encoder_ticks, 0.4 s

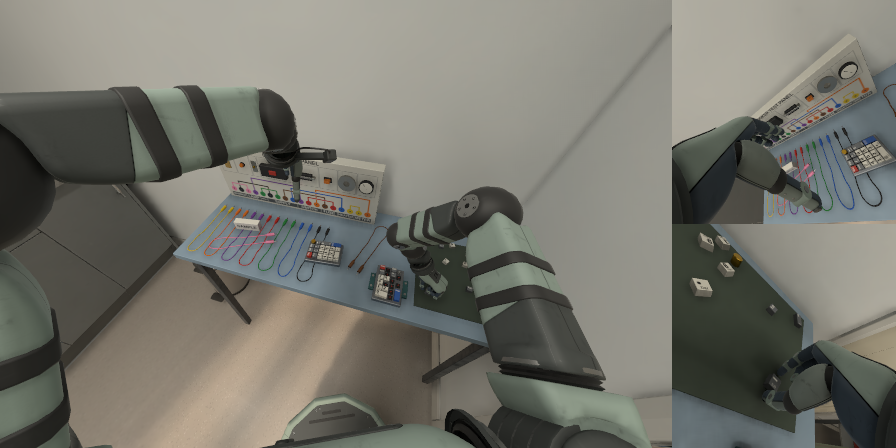R joints 105 16 22 86 66 -27 97, 423 -346 19, 1 0 -100, -65 -76 -1, 15, tips 12 20 105, 13 59 106, 5 37 63, -8 34 55. L joints 147 -1 43 85 44 -24 -3, 571 26 361, 0 0 -100, -100 0 0, 81, tips 13 10 103, 18 -89 104, 3 -89 105, -11 -90 102. Torso joints 772. Base. Camera 134 -11 684, 67 -9 -73, -13 -99 0
3238,2232,2304,3022,2795,1738,3150,15,12,20,105,13,59,106,5,37,63,-8,34,55,3724,2035,2538,3011,2551,1774,2016,81,13,10,103,18,-89,104,3,-89,105,-11,-90,102,772,0,0,2048

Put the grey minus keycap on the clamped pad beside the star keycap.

3238,2231,2304,3021,2794,1737,3150,6,12,26,105,13,52,106,5,37,62,-8,34,55,3724,2035,2537,3011,2550,1774,2016,81,13,10,103,18,-89,104,3,-89,105,-11,-90,102,772,0,0,2048
